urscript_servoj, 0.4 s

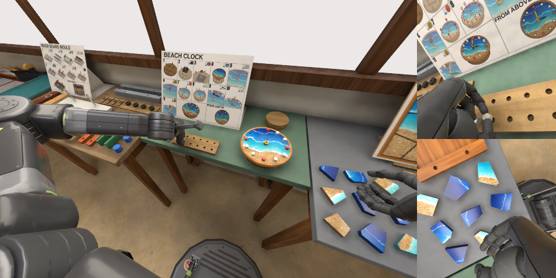R joints 93 74 -70 130 -90 88 30, 435 -270 899, 71 34 -61, -55 -26 -79, 20, tips 15 30 125, 21 65 125, 4 65 125, -13 65 121, -27 67 109. L joints 115 66 -118 129 45 -77 97, 469 304 805, 4 2 -100, -90 -43 -5, 2, tips 17 -34 106, 18 -58 108, 7 -45 65, -10 -42 57, -22 -41 52. Torso joints 176. Base. Camera 157 32 1253, 59 29 -75, 37 -93 -6
servoj([1.6255, 1.2899, -1.2218, 2.2737, -1.5778, 1.5416, 0.5319]) # right
rq_move(201) # right
set_thumb([0.015, 0.030, 0.125]) # right
set_index([0.021, 0.065, 0.125]) # right
set_middle([0.004, 0.065, 0.125]) # right
set_ring([-0.013, 0.065, 0.121]) # right
set_little([-0.027, 0.067, 0.109]) # right
servoj([2.0093, 1.1603, -2.0650, 2.2535, 0.7791, -1.3396, 1.7001]) # left
rq_move(250) # left
set_thumb([0.017, -0.034, 0.106]) # left
set_index([0.018, -0.058, 0.108]) # left
set_middle([0.007, -0.045, 0.065]) # left
set_ring([-0.010, -0.042, 0.057]) # left
set_little([-0.022, -0.041, 0.052]) # left
set_torso([0.176])
set_base([0.000, 0.000, 0.0000])

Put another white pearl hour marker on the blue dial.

servoj([1.6322, 1.2907, -1.2169, 2.2749, -1.5715, 1.5471, 0.5328]) # right
rq_move(200) # right
set_thumb([0.015, 0.029, 0.125]) # right
set_middle([0.005, 0.065, 0.125]) # right
servoj([2.0511, 0.9601, -2.0031, 2.2003, 0.9069, -1.4308, 1.7883]) # left
rq_move(255) # left
set_thumb([0.018, -0.038, 0.104]) # left
set_index([0.019, -0.054, 0.106]) # left
set_ring([-0.011, -0.042, 0.057]) # left
set_little([-0.021, -0.041, 0.052]) # left
set_torso([0.174])
set_base([0.000, 0.000, 0.0001])
